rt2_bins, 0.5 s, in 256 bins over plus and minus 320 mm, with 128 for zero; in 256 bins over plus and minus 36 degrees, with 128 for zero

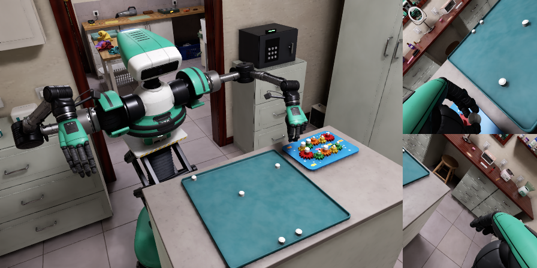R 359 -381 1148, 0 -1 -100, 100 -8 0, 96, tips 15 -12 123, 21 106 124, 4 106 125, -13 107 122, -28 104 102. L 498 411 968, 0 0 -100, -87 49 0, 13, tips 15 -31 124, 24 -58 126, 6 -59 125, -10 -42 59, -22 -41 53. Base. Camera 1177 -467 1665, -72 45 -52, 57 82 -7

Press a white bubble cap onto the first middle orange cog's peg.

0 128 128 128 128 128 128 0 128 128 128 128 128 128 128 128 128 128 128 128 128 128 128 131 161 128 129 128 195 255 128 128 128 128 128 128 128 128 128 128 128 128 128 128 128 128 128 128
